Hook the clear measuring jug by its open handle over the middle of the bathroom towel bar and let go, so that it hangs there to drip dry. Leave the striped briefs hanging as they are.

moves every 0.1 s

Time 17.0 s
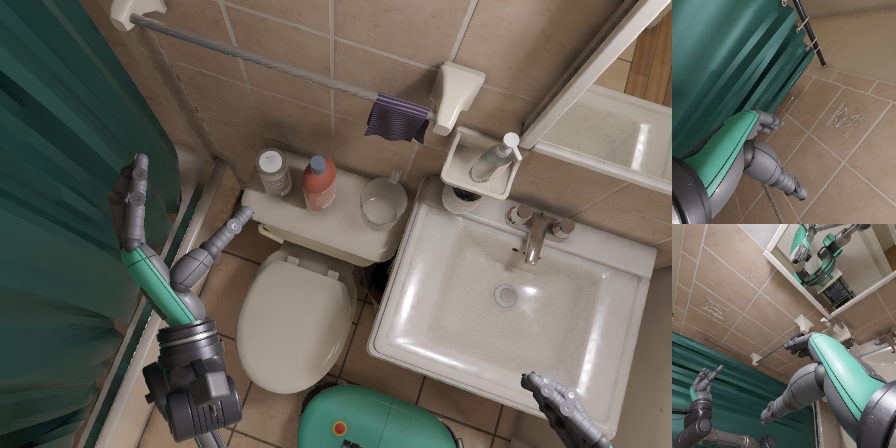C577 R547652227411511545546514587096t515488623i521606624m504606625r487607622l472604602e643697179 L463636289538507592586534462096t515512623i521394624m504394625r487393622l472396602e438722237

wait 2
Li501500500r500511501l500502501
Li502500500m501500500r500542494l502524507
Li502500500m502500500r502563467l506554496
Lr503550448l507560468
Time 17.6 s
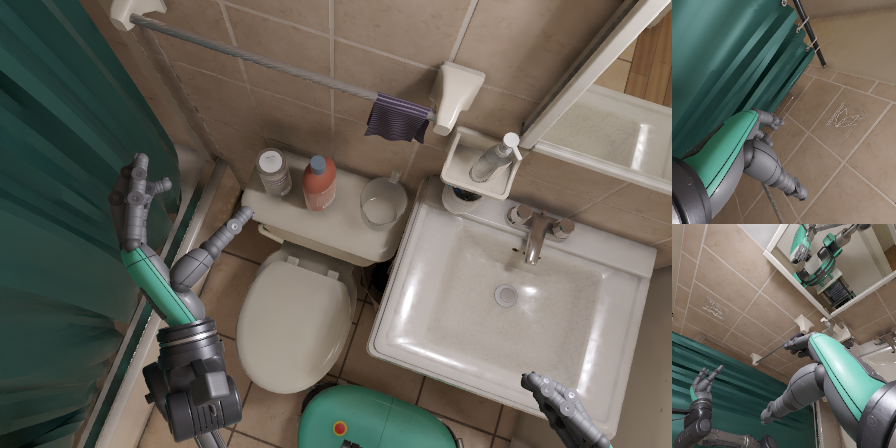C577 R547652227411511545546514587096t515488623i521606624m504606625r487607622l472604602e643697179 L463636289538507592586534462096t515512623i523395624m505394625r488439613l474424609e438722237

Ll505537455
Ll501510465
Ll500500486
Lr500499495l500499495
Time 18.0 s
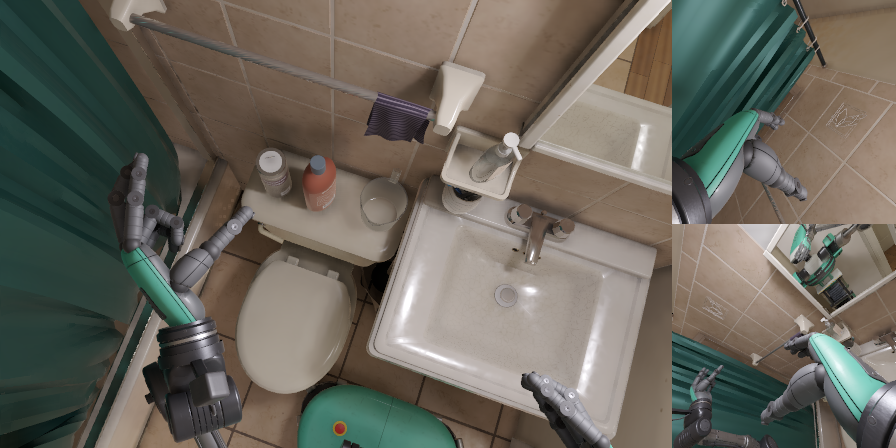C577 R547652227411511545546514587096t515488623i521606624m504606625r487607622l472604602e643697179 L463636289538507592586534462096t515512623i523394624m506394625r490461570l478461563e438722237

R500501500 L500501500l500499497
R500505500e501504499 L500505500r500500498l501500498e508507504
R500510500e501509499 L500510500r500500499e513514508
R500515500e501515500 L501516501e515520509
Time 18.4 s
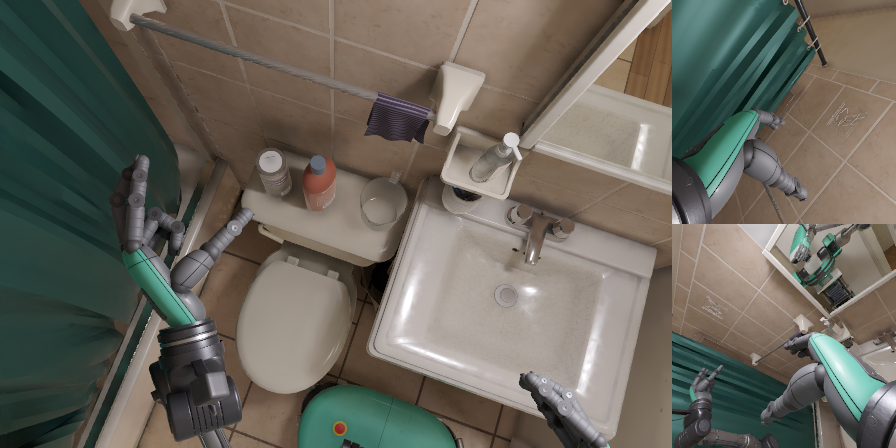C577 R547654227412511545547514587096t515488623i521606624m504606625r487607622l472604602e643698178 L463638289538507592586533462096t515512623i523394624m506394625r490460567l479461560e441725238

R501519501e500519501 L501520501e514523509
R500522501e501522501 L500522501e514526508
R500528500e502526500 L500527501e514530507
R500529500e502527500 L500529500e513532506
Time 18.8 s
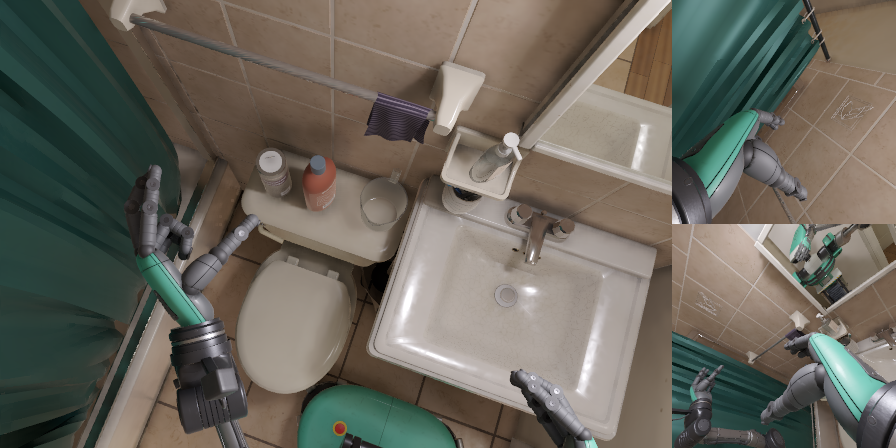C577 R547663228412511545546514587096t515488623i521606624m504606625r487607622l472604602e644707179 L463647289538507592586534462096t515512623i523394624m506394625r490460566l479461560e446736241

R500528500e502526501 L500529500e511530506
R501524500e501524503 L501525500e509526506
R501522500e500522504 L500522501e508523507
R500522501e500522505 L500522501e508522507
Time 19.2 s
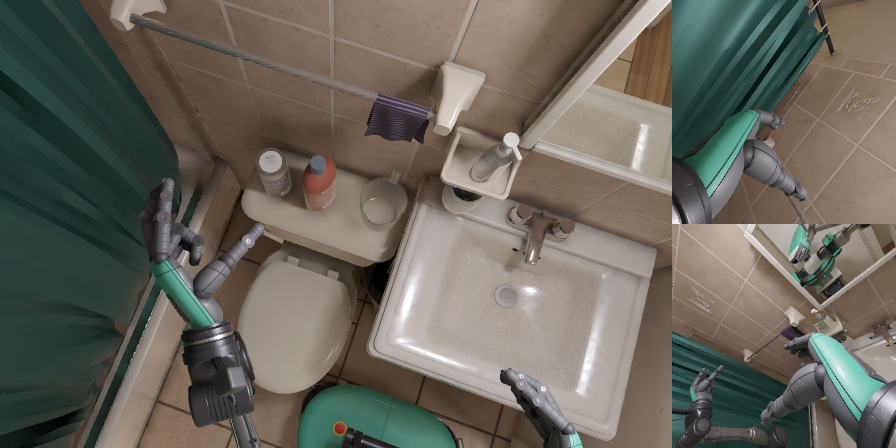C577 R547674228412511545547514587096t515488623i521606624m504606625r487607622l472604602e645717179 L463658290538507592586534462096t515512623i523394624m506394625r490460566l479461560e450747244

R500523501e500522505 L500524501499500500500e508523507
R500524501499500500500e501522504 L500524500e508524506
R500521500e501519504 L500520500e506521506
R500519500e501519505 L501519500e506519506
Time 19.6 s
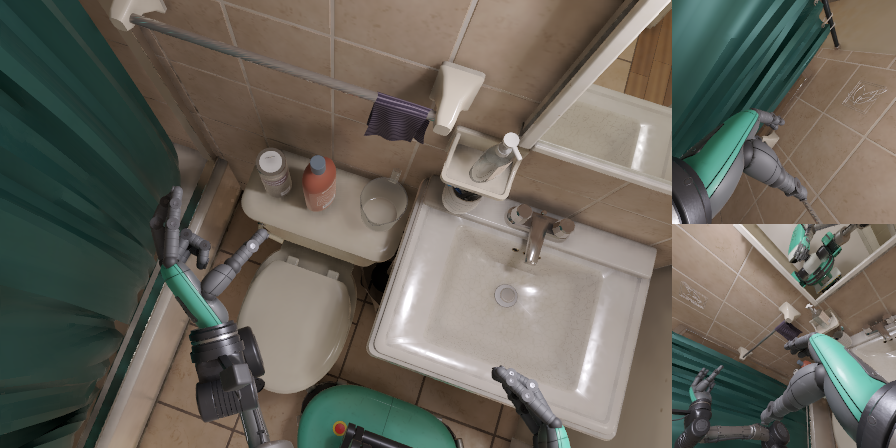C577 R547684228412511545547515587096t515488623i521606624m504606625r487607622l472604602e645726181 L463668290538507592586533462096t515512623i523394624m506394625r490460566l479461560e454756246

R500519500e501519505 L501519500e506520507
R500521500e501521505 L500522500e507522507
R500522500e501521506 L500521501e506522507
R500522500e501521506 L500522501e506522507
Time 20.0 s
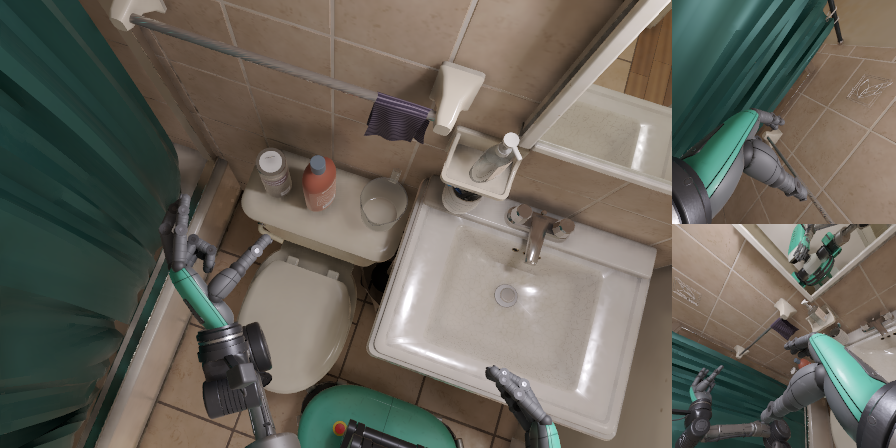C577 R547692228412511545547515587096t515488623i521606624m504606625r487607622l472604602e645734183 L463676290538507592586533462096t515512623i523394624m506394625r490460566l479461560e456765249

R500520500e501519506 L500520500e506519508
R500522500e502520506 L500522499e507522508
R500522500e501520507 L500521500e507521508
R499521500e501519507 L500521500e507520508
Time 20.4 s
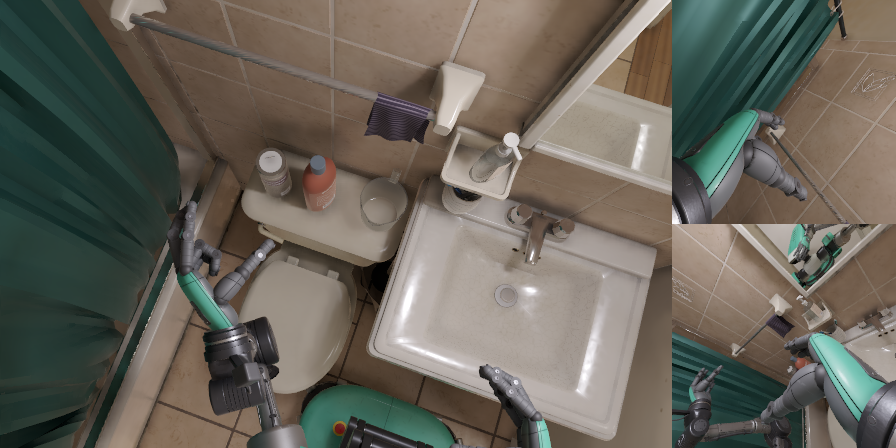C577 R547701228412511545547515587096t515488623i521606624m504606625r487607622l472604602e646742186 L463685290538507592586533462096t515512623i523394624m506394625r490460566l479461560e459773252

R500520500e501518507 L500520500e507519509
R500520499e501519507 L500520499e507519510
R500520499e501519508 L500520499e508519510
R500519499e501517508 L500519499e509518510
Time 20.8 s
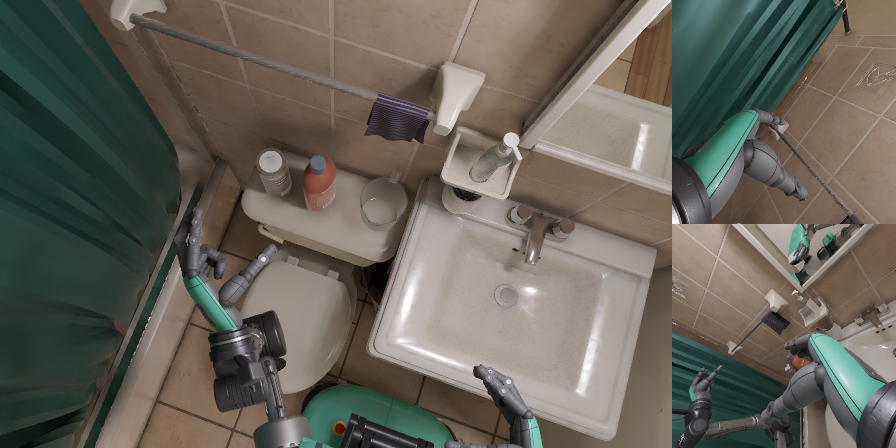C577 R547709228412511545547515587096t515488623i521606624m504606625r487607622l472604602e646749189 L463693290538507592586533462096t515512623i523394624m506394625r490460566l479461560e462781256

R499517499e501515508 L500516499e509514511
R499512498501500500500e499512508 L499512498e508509512
R499507498 L499506498501500500500e508505510
R499501498 L499502498e507501505
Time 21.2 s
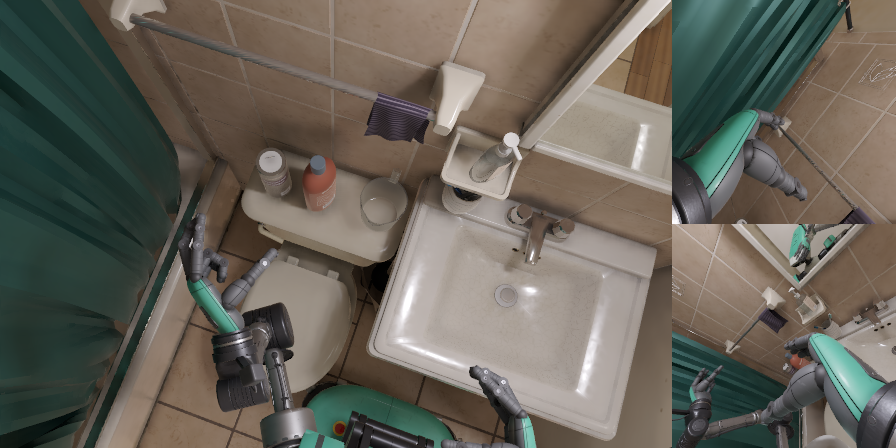C577 R547714228412511546547514587096t515488623i521606624m504606625r487607622l472604602e646754192 L463698289538507592586533462096t515512623i523394624m506394625r490460566l479461560e465785260

hold
hold
hold
hold
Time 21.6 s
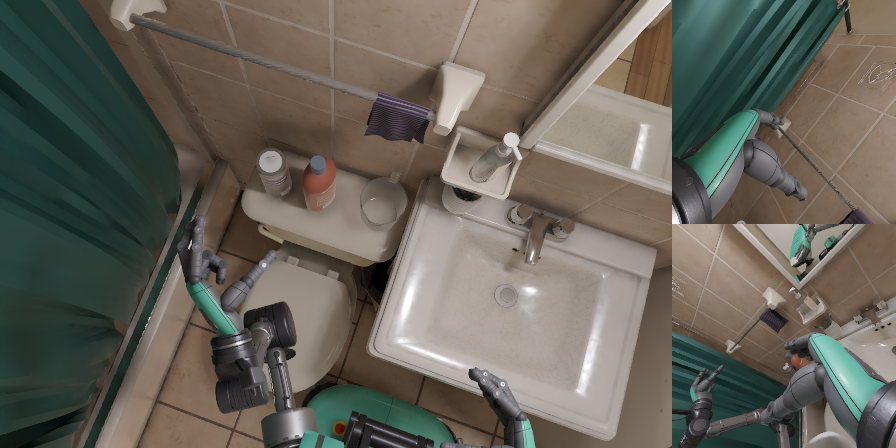C577 R547714227412511546547514587096t515488623i521606624m504606625r487607622l472604602e646754192 L463698289538506592586534462096t515512623i523394624m506394625r490460566l479461560e466785261

L504507504499500500500t500498500i500505501m500502500
L508513507497500500500t500493501i500510501m500507500
L514520510496500499500t500488501i500514501m500512500
L518526513495500499500t500486501i501512500m500512500
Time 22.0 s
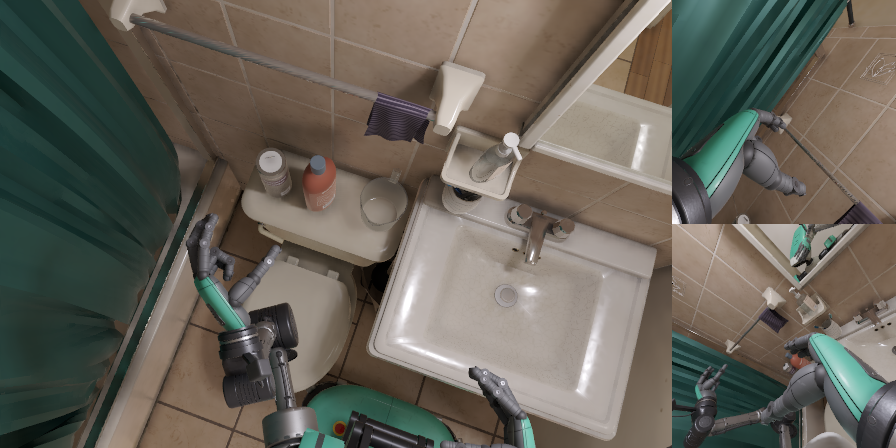C577 R547714227412511546547514587096t515488623i521606624m504606625r487607622l472604602e646754192 L466702291538509592587532462087t515505624i523405626m506401625r490460566l479461560e467788260

L523535518493501499500t500488500i501511500m500512500
L526540521491501499500t500489500i500511500m500512500
L528543523491501499500t500488500i500510500m500512500
L529544522491501499500t500495500i500505500m501505500e507532485
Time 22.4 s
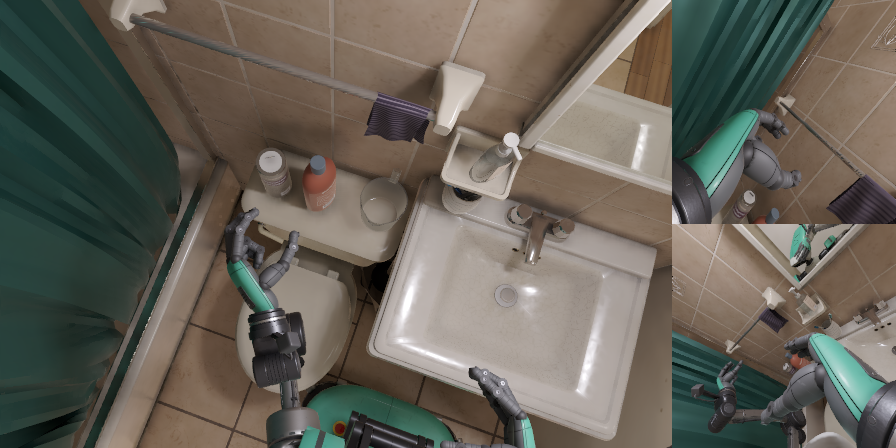C577 R547714227412511546547514587096t515488623i521606624m504606625r487607622l472604602e646754192 L476718299539518590587527458056t515490624i524420626m506417625r490460566l479461560e472800256

L529545522491501499500t500496500i500503500m501505500
L529544522491501499500t500502500i500501500m500501500
L529544523491501499500t500495499i500504499m500504499r500500499l500499499
L529545523491501500500t500499500i500501500m500502500r499500500l500499500
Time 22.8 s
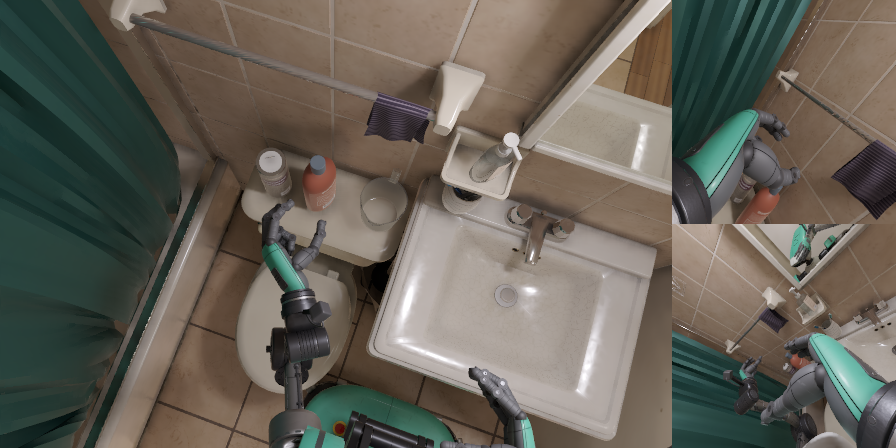C577 R547714227412511546547514587096t515488623i521606624m504606625r487607622l472604602e646754192 L488736307540528587586520454050t515487624i524423625m506421625r490460566l479461560e476812250

L529545523491501500500t500496500i500501500m500502500r500499500e506520484
L528544523491501499500t500499500i500498500r500500501e506517485
L528544523491501498500e508515487
L528544522491501499500i500499500l500501500e510513488
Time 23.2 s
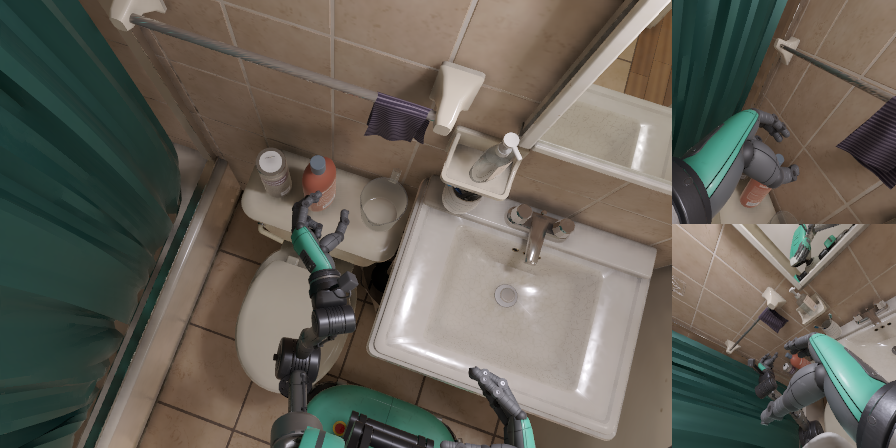C577 R547714227412511546547514587096t515488623i521606624m504606625r487607622l472604602e646754192 L499754316542538583586513451046t515483624i524423625m506423625r490460567l479460560e478819243

L529544522491501499500t500501500e510512489
L529544522491500499500r500500499e511509490
L529545523491500499500e511508491
L528544522491501499500e509505494
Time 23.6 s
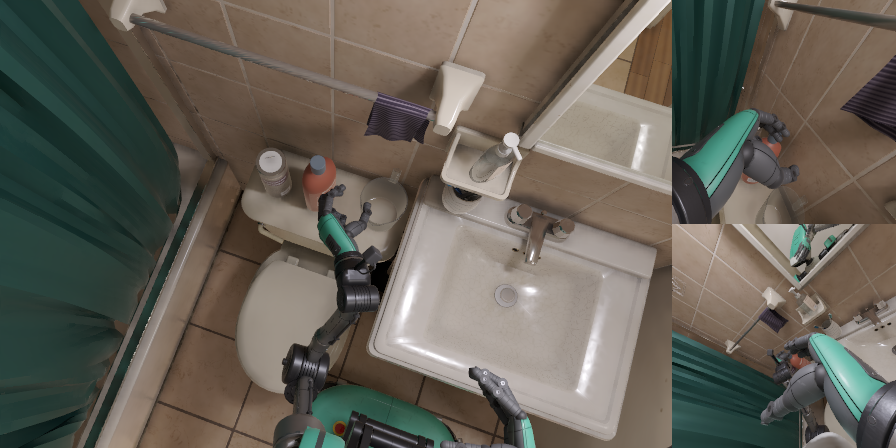C577 R547714227412511546547514587096t515488623i521606624m504606625r487607622l472604602e646754192 L511773325543547577586505449047t515484624i524422625m506423625r490460566l479461560e483823239

L528543523491501499500e500500500
L527543523491501499500e500498503
R500500500 L526542524491501499500e505496505
L526541524490501500500e504492509
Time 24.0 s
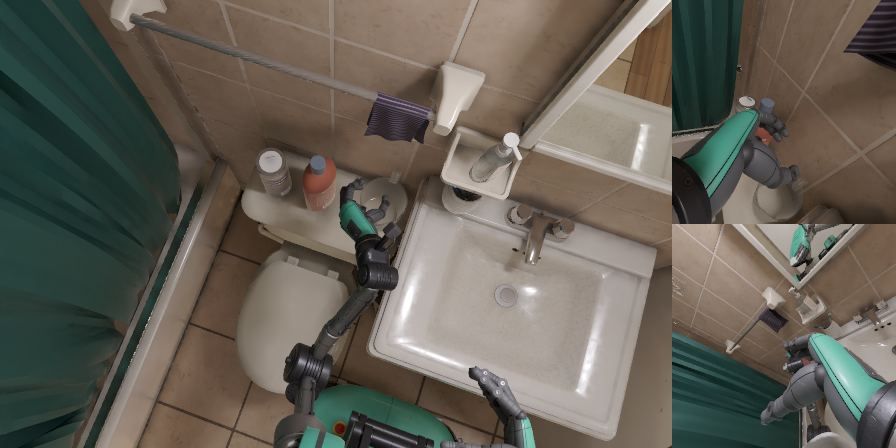C577 R547714227412511546547514587096t515488623i521606624m504606625r487607622l472604602e646754192 L522791334544556570585498448047t515484624i524422625m506423625r490460566l479461560e484823240

L526538525488501501500e507487513
L523536527487500502500e508481518
L521533529485500502500e512474522
L517529531483500504500e513466526
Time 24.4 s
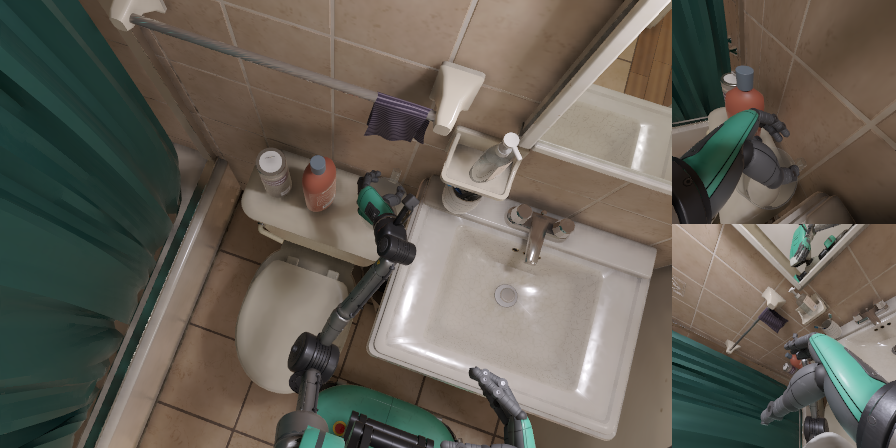C577 R547714227412511546547514587096t515488623i521606624m504606625r487607622l472604602e646754192 L532807345543569559585491449047t515484624i524422625m506423625r490460566l479461560e488816246

L514523529483501505500e514460527
L510518526484501505500e513457525
L506511520487500504500e514463518
L504507515491500503500e516471512
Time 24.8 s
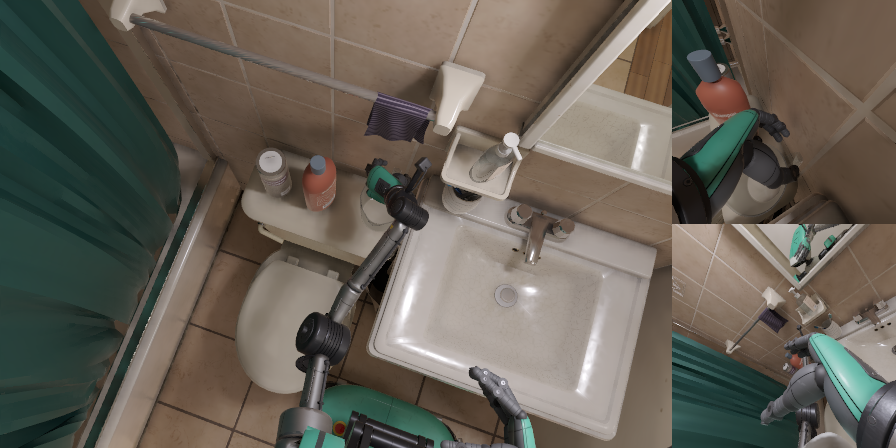C577 R547714227412511546547514587096t515488623i521606624m504606625r487607622l472604602e646754192 L537816355537583542586486451047t515484624i524422625m506423625r490460566l479461560e494800256

L503504509495500501500
L502501505497500501500
hold
hold
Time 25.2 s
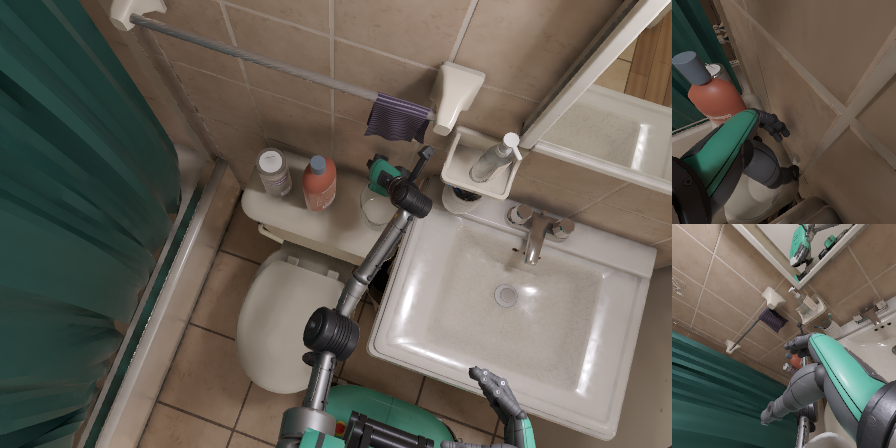C577 R547714227412511546547514587096t515488623i521606624m504606625r487607622l472604602e646754192 L538817357536586537586485452047t515484624i524422625m506423625r490460566l479461560e497795257

hold
L502508501501500500500
L504517502
L504524502
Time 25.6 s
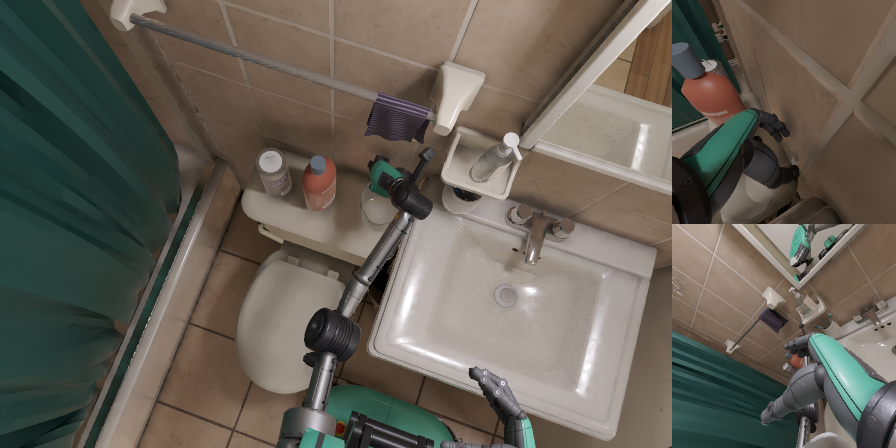C577 R547714227412511546547514587096t515488623i521606624m504606625r487607622l472604602e646754192 L539822358536585538586485452047t515484624i524422625m506423625r490460566l479461560e498796257

L503524501
L501521500
L501516500501500499500
L500511500
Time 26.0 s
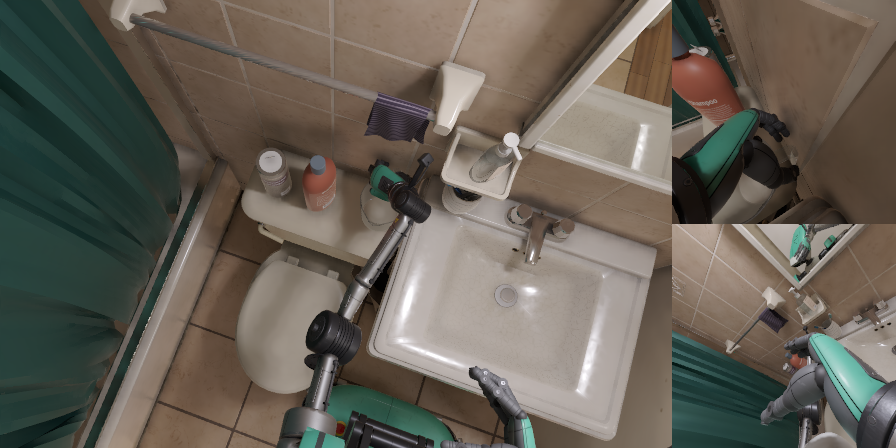C577 R547714227412511546547514587096t515488623i521606624m504606625r487607622l472604602e646754192 L539830358536585538586485451047t515484624i524422625m506423625r490460566l479461560e498798256

L500507500
hold
hold
hold
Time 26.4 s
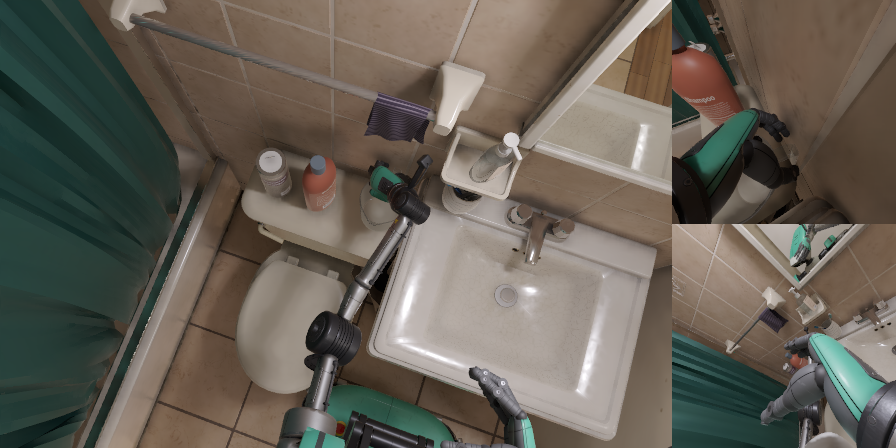C577 R547714227412511546547514587096t515488623i521606624m504606625r487607622l472604602e646754192 L539831358537585538586485451047t515484624i524422625m506423625r490460566l479461560e498799255

L499500500r500499501
Lt500498500i500503500m500503500
Lt500492500i500508500m500508500
Lt500488500i500512500m500512500
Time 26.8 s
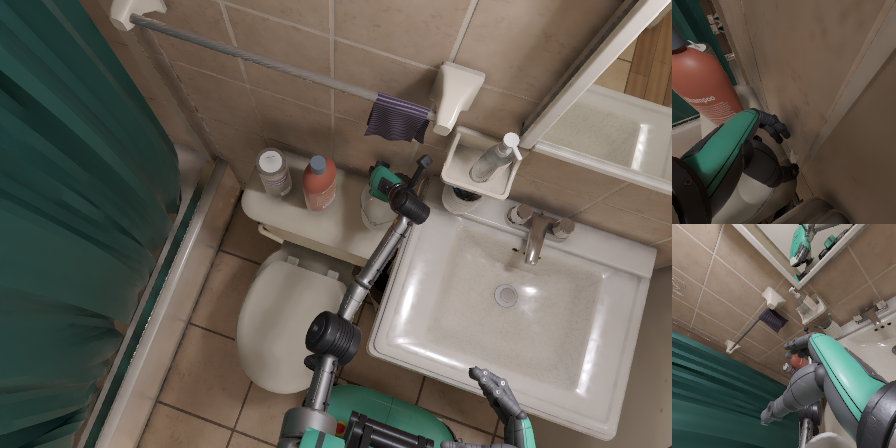C577 R547714227412511546547514587096t515488623i521606624m504606625r487607622l472604602e646754192 L539831358537585538586485452037t515480624i524428625m506428625r490459567l479461560e498799255

Lt500489500i500512500m500512500
Lt500490500i500505500m500505500r500500499
Lt500498500i500505500m500505500
Lt500498499i499503499m500502499
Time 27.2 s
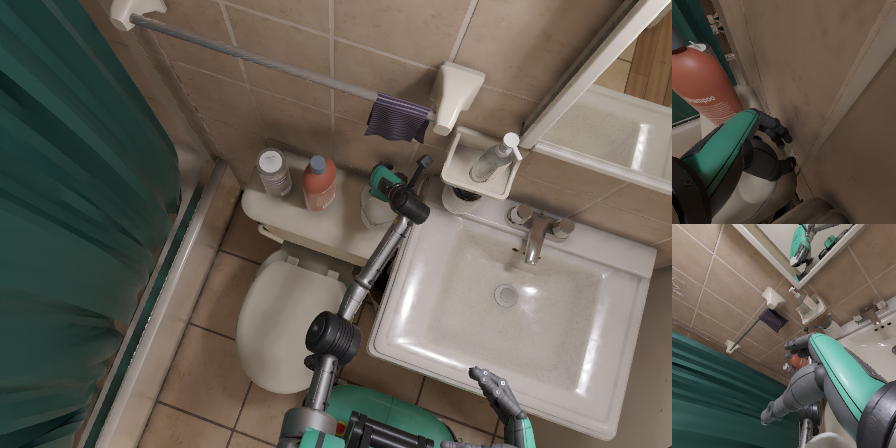C577 R547714227412511546547514587096t515488623i521606624m504606625r487607622l472604602e646754192 L539831358537585538586485452020t515472624i524436626m506438625r490459566l479461560e498799255

Lt501486495i498510497m499508497r500500498l500499498
L500499499t503473490i498513495m499512494r500500497l501500497
L498493495t503473489i498514495l501499497
L496486490t503473490i498516495m500510496r500500497l501499497
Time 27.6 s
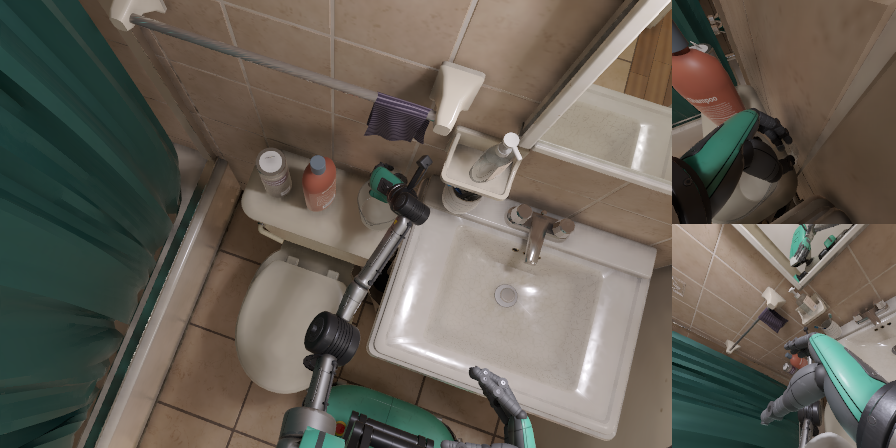C577 R547714227412511546547514587096t515488623i521606624m504606625r487607622l472604602e646754192 L539829357536585538586485452014t515468623i524437625m506441624r490459563l479461557e498800255

L494478485t503475491r500500497
L492473481t504477492i498515495r500500497l500500498
L487467476501500500500t504480493i498512496m499510495r500500497l500500498
L484462472503499499500t505484495i498510497m499509496l500500498e476512496
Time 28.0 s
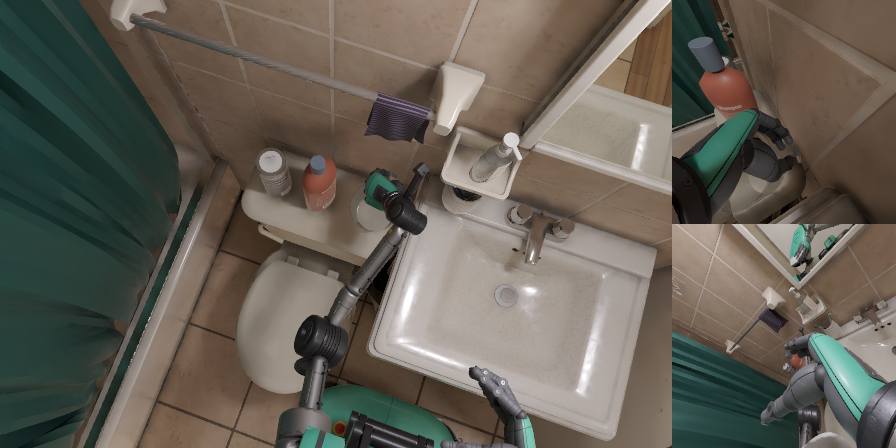C577 R547714227412511545547514587096t515488623i521606624m504606625r487607622l472604602e646754192 L534818349537584540586485452014t513468623i524438625m506440625r490459559l479460554e492804254

L481459469504499498500t505487496i498509497m500507496r500499497l500499498e474511496
L481458468504500498500t504489497i498508498l500499498e476508496
L479457469504500498500t504489497m500506497
L478457470504500498500t503489497r499499499l500499499
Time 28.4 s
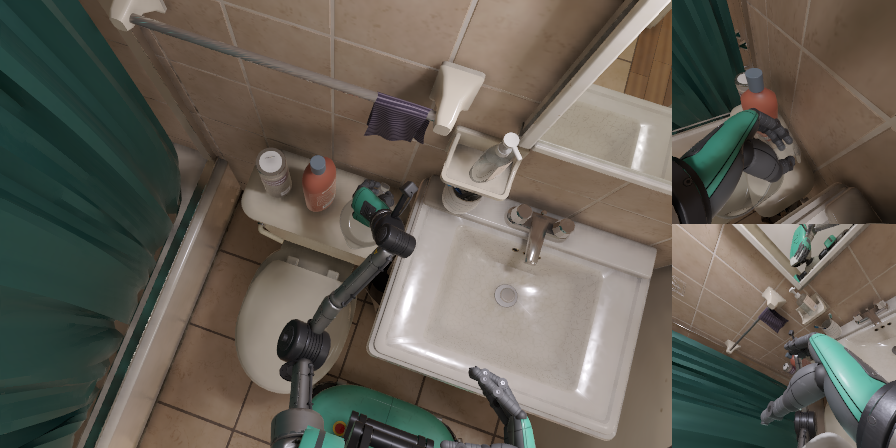C577 R547714227412511545547514587096t515488623i521606624m504606625r487607622l472604602e646754192 L526802337539580546586486451016t515469624i524437626m506440625r490459557l479459552e482808252

L477457472505500498500
L475457474506499497500r499499499
L472456477508499496500t503488497r500499499
L470456480509499496500e480496501
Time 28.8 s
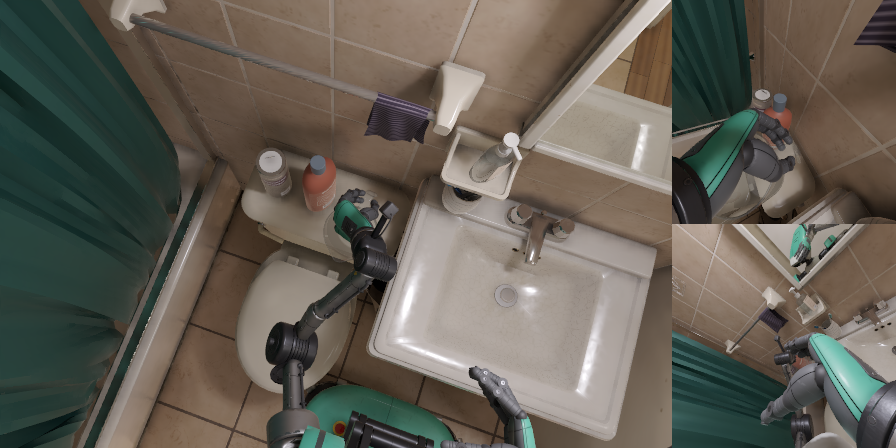C577 R547714227412511545547514587096t515488623i521606624m504606625r487607622l472604602e646754192 L516784327542573554586487451016t515469624i524438626m506440625r490457556l478458551e475809251

L468456483510499496500e479494501
L466456487510499496500
L464457491511499496500
L463459494512499495500
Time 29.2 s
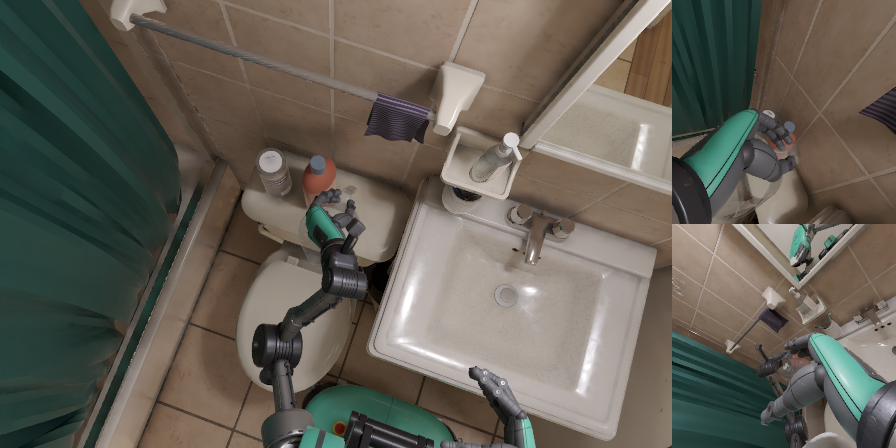C577 R547714227412511545547514587096t515488623i521606624m504606625r487607622l472604602e646754192 L502767323545561565586489450016t515469624i524437626m506441625r490457556l478458551e467807252

L462460497512498495500
L461461500513498495500
L460462503513498495500e483494497
L459464506513499495500t503489497e483495497
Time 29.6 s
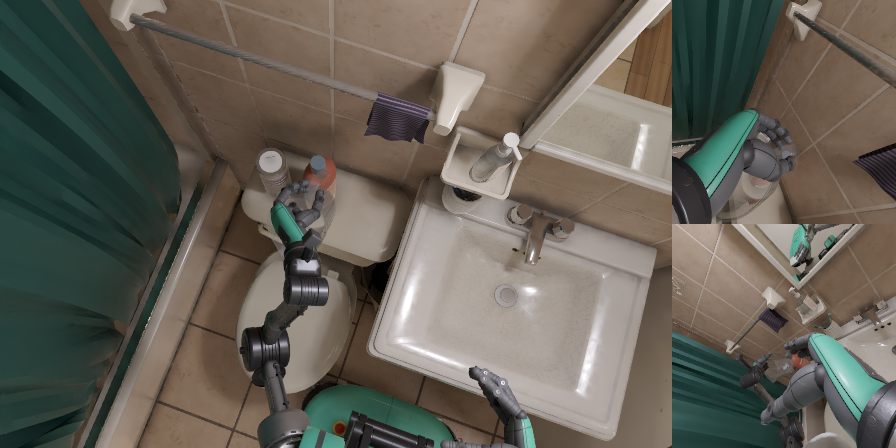C577 R547714227412511545547514587096t515488623i521606624m504606625r487607622l472604602e646754192 L487751324548546575586491450015t515469624i524437626m506441625r490457556l478458551e461805251

L459465509514498495500e486495498
L460467511513498495500
L463470512511498496500
L468474512509499497500
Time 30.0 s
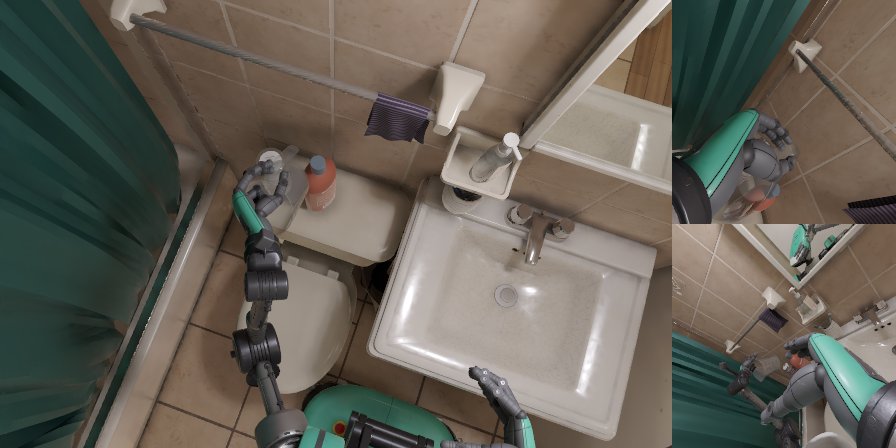C577 R547714227412511546547514587096t515488623i521606624m504606625r487607622l472604602e646754192 L471738329549530582587494451015t515470624i524437626m506441624r490457556l478458551e457802251

L476482509506499498500
L483487506504499499500
L491493503
hold
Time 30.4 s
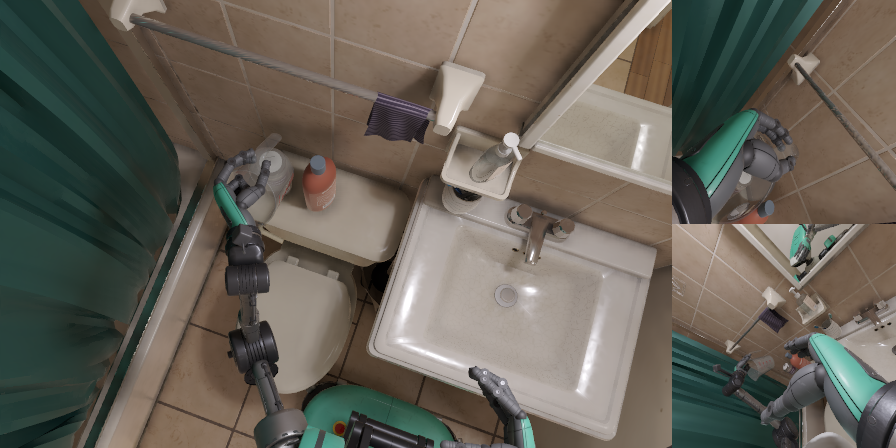C577 R547714227412511546547514587096t515488623i521606624m504606625r487607622l472604602e646754192 L465733332549525584587495451015t515470624i524437626m506441624r490457556l478458551e455800251

L500499500
hold
hold
L500489500500499499500
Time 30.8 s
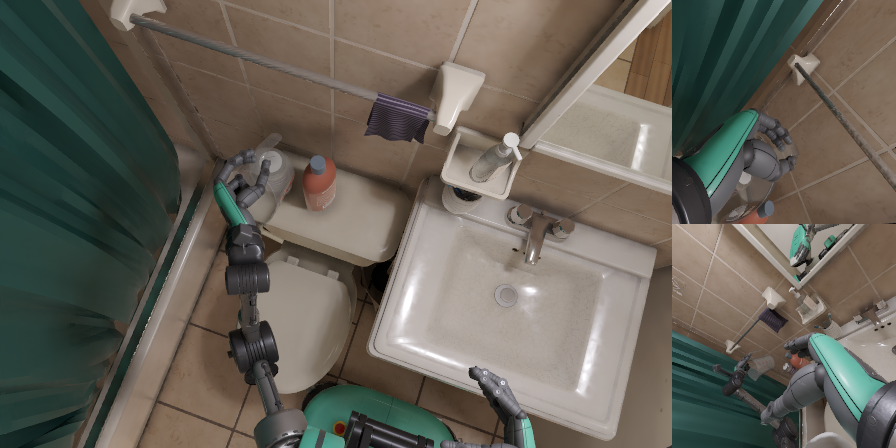C577 R547714227412511546547514587096t515488623i521606624m504606625r487607622l472604602e646754192 L465733332549525584587495451015t515470624i524437626m506441624r490457556l478458551e455800251

L499477501
L498462502501499498500
L498454502
L497447503501499498500
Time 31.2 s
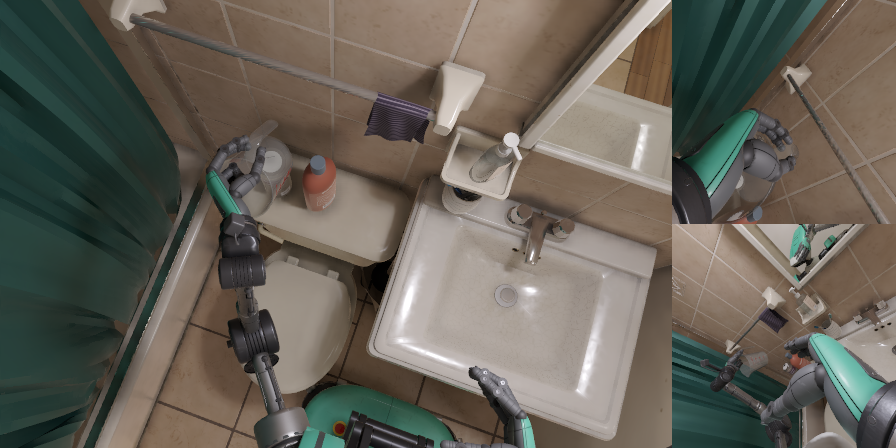C577 R547714227412511546547514587096t515488623i521606624m504606625r487607622l472604602e646754192 L465718333548524584588493452015t515470624i524437626m506441624r490457556l478458551e457789257

L497444503500498498500e504448512
L498443504500498498500e507446509
L498445505501498498500
L501450511501499498500
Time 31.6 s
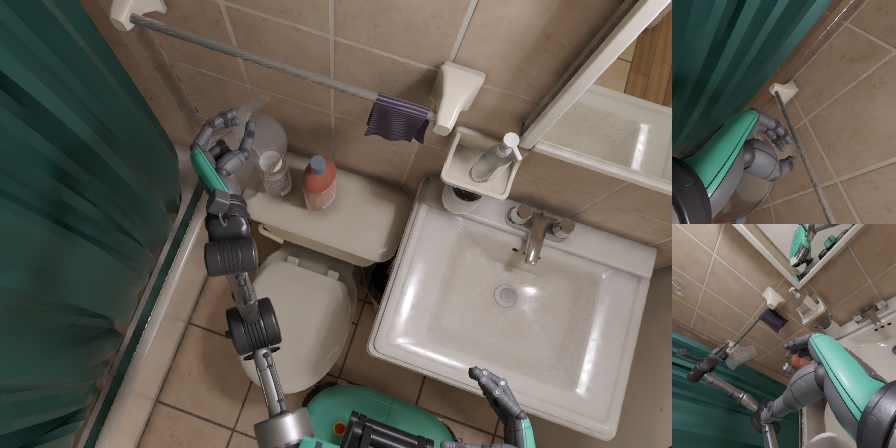C577 R547714227412511546547514587096t515488623i521606624m504606625r487607622l472604602e646754192 L464695336546522586589491454015t515470624i524437626m506441624r490457556l478458551e460767261

L504458518501499498500
L507478524
L509497527
L508507522
